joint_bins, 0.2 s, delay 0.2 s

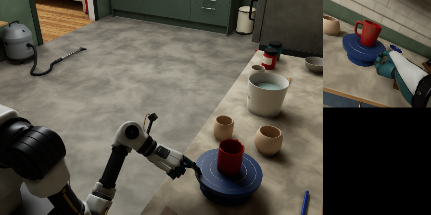R joints 10 5 121 -51 -104 75, 385 -391 65, 27 -28 -92, -9 -96 26, 0, tips 33 78 95, 29 110 121, 5 41 64, -10 38 59, -22 37 55. Torso joints 308. Camera -346 -700 818, 75 39 -53, 46 -89 0

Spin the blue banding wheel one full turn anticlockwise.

130 129 130 128 125 125 0 128 128 128 128 128 128 128 128 128 128 128 128 128 128 128 128
